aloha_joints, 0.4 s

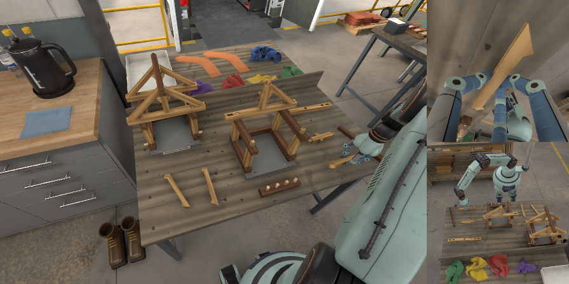R joints 59 54 78 14 51 111, 292 -483 827, 1 14 -99, -100 -1 -1, 12, tips 0 -19 148, 7 9 144, -6 9 144. Torso joints 283. Base. Head -17 53. Camera 43 188 1526, 58 -18 -80, -30 -96 0
[1.021, 0.939, 1.365, 0.245, 0.898, 1.940, 0.08, 0.000, -0.019, 0.148, 0.007, 0.009, 0.144, -0.006, 0.009, 0.144, 0.283, 0.000, 0.000, 0.000, -0.299, 0.920]

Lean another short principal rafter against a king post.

[1.028, 0.812, 1.433, 0.392, 1.057, 1.754, 0.00, 0.000, -0.002, 0.140, -0.001, -0.001, 0.138, 0.001, -0.001, 0.138, 0.283, 0.000, 0.000, 0.000, -0.299, 0.920]
